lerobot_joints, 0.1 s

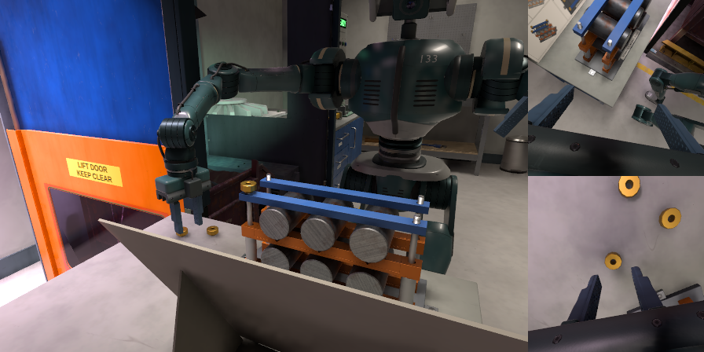R joints 93 47 -114 68 101 -72 123, 548 -367 88, -1 0 -100, -97 24 1, 42. L joints 59 72 -35 122 109 -85 -22, 384 227 304, 17 -53 -83, -95 -31 0, 110. Torso joints 329. Base. Camera 1044 106 417, -83 -46 -31, -48 88 -2
{"right_j1.pos": 93.3, "right_j2.pos": 47.0, "right_j3.pos": -113.5, "right_j4.pos": 68.4, "right_j5.pos": 100.7, "right_j6.pos": -71.9, "right_j7.pos": 123.1, "right_grip.pos": 38, "left_j1.pos": 59.3, "left_j2.pos": 71.7, "left_j3.pos": -35.2, "left_j4.pos": 122.1, "left_j5.pos": 109.0, "left_j6.pos": -85.4, "left_j7.pos": -22.0, "left_grip.pos": 100, "t1.pos": 328.9, "forward.pos": 0.0, "left.pos": 0.0, "turn_left.pos": 0.0}

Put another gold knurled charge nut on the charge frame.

{"right_j1.pos": 92.3, "right_j2.pos": 47.3, "right_j3.pos": -113.5, "right_j4.pos": 68.3, "right_j5.pos": 100.1, "right_j6.pos": -70.5, "right_j7.pos": 123.7, "right_grip.pos": 38, "left_j1.pos": 59.3, "left_j2.pos": 71.7, "left_j3.pos": -35.1, "left_j4.pos": 122.1, "left_j5.pos": 109.1, "left_j6.pos": -85.4, "left_j7.pos": -22.1, "left_grip.pos": 100, "t1.pos": 328.9, "forward.pos": 0.0, "left.pos": 0.0, "turn_left.pos": 0.0}
